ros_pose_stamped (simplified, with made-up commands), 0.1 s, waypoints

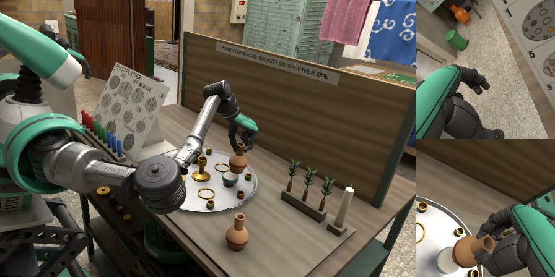R 600 -364 161, -1 0 -100, 95 -32 -1, 14, tips 15 33 124, 24 62 125, 5 63 125, -10 43 56, -22 42 51. L 410 456 203, -1 0 -100, -98 -17 1, 67, tips 15 -6 125, 24 -88 126, 6 -88 125, -10 -40 66, -22 -39 60. Base. Camera -71 -927 620, 61 65 -45, 75 -66 7
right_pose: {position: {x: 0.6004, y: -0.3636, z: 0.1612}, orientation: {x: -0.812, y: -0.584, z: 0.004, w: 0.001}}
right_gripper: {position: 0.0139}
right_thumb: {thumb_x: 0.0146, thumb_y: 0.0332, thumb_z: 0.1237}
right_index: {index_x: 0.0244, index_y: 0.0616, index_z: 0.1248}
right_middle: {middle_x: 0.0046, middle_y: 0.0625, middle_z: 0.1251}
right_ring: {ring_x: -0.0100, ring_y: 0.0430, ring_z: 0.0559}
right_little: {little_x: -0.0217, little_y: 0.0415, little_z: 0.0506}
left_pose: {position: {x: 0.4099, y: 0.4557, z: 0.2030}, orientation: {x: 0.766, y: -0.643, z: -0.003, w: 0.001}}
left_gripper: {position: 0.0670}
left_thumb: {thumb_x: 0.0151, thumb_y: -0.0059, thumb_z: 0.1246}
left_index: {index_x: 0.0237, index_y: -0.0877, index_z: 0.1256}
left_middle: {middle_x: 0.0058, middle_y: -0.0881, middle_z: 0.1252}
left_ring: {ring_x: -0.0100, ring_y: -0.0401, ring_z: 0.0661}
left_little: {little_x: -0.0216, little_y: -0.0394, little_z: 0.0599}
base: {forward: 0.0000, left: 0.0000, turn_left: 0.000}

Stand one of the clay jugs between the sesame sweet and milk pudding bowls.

right_pose: {position: {x: 0.6262, y: -0.2963, z: 0.1535}, orientation: {x: -0.817, y: -0.577, z: 0.001, w: 0.001}}
right_gripper: {position: 0.0007}
right_thumb: {thumb_x: 0.0199, thumb_y: 0.0659, thumb_z: 0.1079}
right_index: {index_x: 0.0209, index_y: 0.0453, index_z: 0.1186}
right_middle: {middle_x: 0.0054, middle_y: 0.0455, middle_z: 0.1171}
right_ring: {ring_x: -0.0103, ring_y: 0.0425, ring_z: 0.0562}
right_little: {little_x: -0.0213, little_y: 0.0415, little_z: 0.0505}
left_pose: {position: {x: 0.4100, y: 0.4555, z: 0.2026}, orientation: {x: 0.764, y: -0.645, z: -0.003, w: 0.002}}
left_gripper: {position: 0.0673}
left_thumb: {thumb_x: 0.0152, thumb_y: -0.0064, thumb_z: 0.1245}
left_index: {index_x: 0.0233, index_y: -0.0882, index_z: 0.1256}
left_middle: {middle_x: 0.0059, middle_y: -0.0883, middle_z: 0.1253}
left_ring: {ring_x: -0.0101, ring_y: -0.0395, ring_z: 0.0661}
left_little: {little_x: -0.0211, little_y: -0.0393, little_z: 0.0590}
base: {forward: -0.0006, left: -0.0007, turn_left: 0.000}
